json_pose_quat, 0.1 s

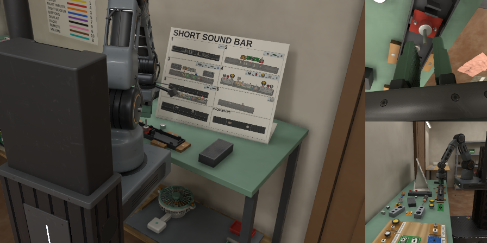R 384 105 88, -1 1 -100, -94 -35 1, 20. Base. Camera -670 -526 695, 81 37 -46, 43 -90 4
{"arm": {"position": [0.384, 0.105, 0.088], "rotation": [0.000, -0.822, 0.570, 0.005], "gripper": 0.020}, "base": [0.000, 0.000, 0.000]}

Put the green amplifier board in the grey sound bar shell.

{"arm": {"position": [0.386, 0.111, 0.089], "rotation": [0.000, -0.819, 0.573, 0.005]}}
